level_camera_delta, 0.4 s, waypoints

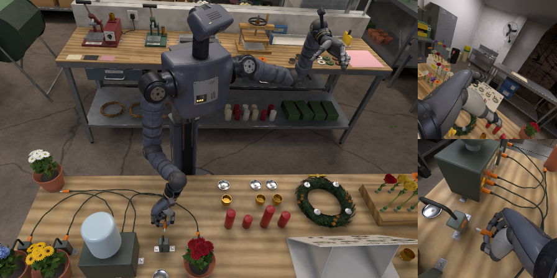R -111 1070 543, 28 89 -37, -96 27 -6, 3, tips 18 33 107, 18 58 109, 7 45 62, -10 42 56, -22 41 51. L 496 509 961, -46 40 -79, -80 20 56, 96, tips 15 12 123, 21 -106 124, 4 -106 125, -13 -107 122, -28 -104 102. Base. Camera 1114, 5 71 71, 100 -7 0

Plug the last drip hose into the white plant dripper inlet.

R500502479503497500497t501512493i503487491m500500500r500500500l501499501 L500500500 B500500500
